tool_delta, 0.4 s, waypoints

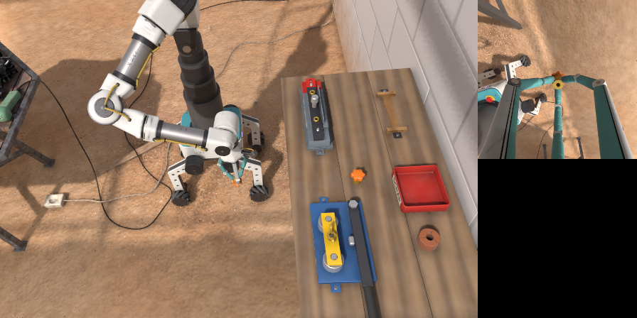R -143 1254 855, 1 100 -1, -75 0 -67, 16, tips 0 -13 199, 13 9 198, -12 9 199. Base. Camera 1865, -9 80 60, 99 11 0

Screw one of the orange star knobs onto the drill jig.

R516504334500500500485t501512496i473488488m525488489
